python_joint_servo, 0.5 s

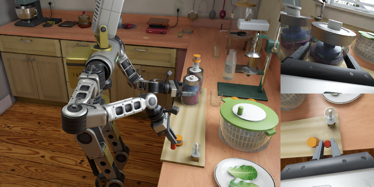R joints 90 92 -97 133 -119 63 50, 400 -352 999, 54 -2 -84, -4 -100 0, 22. L joints 22 16 -56 114 -49 -75 -114, 504 76 1008, 99 14 -8, 14 -99 0, 100. Torso joints 447. Base. Camera 334 -1221 1703, -7 87 -49, 100 9 0
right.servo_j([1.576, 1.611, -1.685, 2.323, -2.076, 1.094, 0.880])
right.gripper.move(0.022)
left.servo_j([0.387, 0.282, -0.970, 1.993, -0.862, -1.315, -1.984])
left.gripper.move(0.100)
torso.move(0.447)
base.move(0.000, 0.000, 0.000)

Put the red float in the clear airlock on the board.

right.servo_j([1.690, 1.522, -1.509, 2.165, -1.832, 1.278, 0.723])
right.gripper.move(0.018)
left.servo_j([0.388, 0.280, -0.969, 1.994, -0.858, -1.318, -1.989])
left.gripper.move(0.090)
